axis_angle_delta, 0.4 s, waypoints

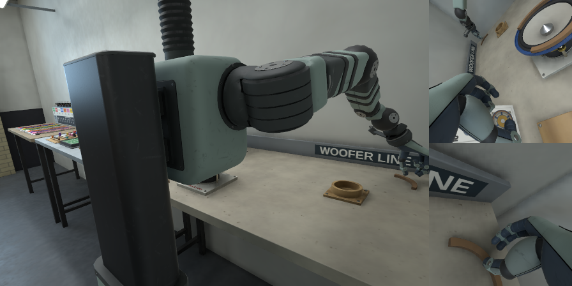R 656 -362 36, 1 -1 -100, 52 -85 1, 22, tips 13 22 104, 20 56 106, 6 56 105, -8 34 55. L 413 379 171, 1 0 -100, -34 94 0, 27, tips 13 -12 91, 13 -66 92, 5 -37 62, -9 -34 55. Base. Camera -294 -413 351, 70 67 -23, 68 -73 -7

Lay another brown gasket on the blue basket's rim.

right position: -0.1 0.0 -2.6; rotation: 0.25 -0.31 0.92 0.9; gripper: 2.2; thumb: 0.0 0.0 0.0; index: 0.0 0.0 0.0; middle: 0.0 0.0 0.0; ring: 0.0 0.0 0.0
left position: 0.0 0.0 0.0; rotation: -0.03 -0.99 -0.11 0.1; gripper: 2.7; thumb: 0.0 0.0 0.0; index: 0.0 0.0 0.0; middle: 0.0 0.0 0.0; ring: 0.0 0.0 0.0
base: 0.0 0.0 0.0
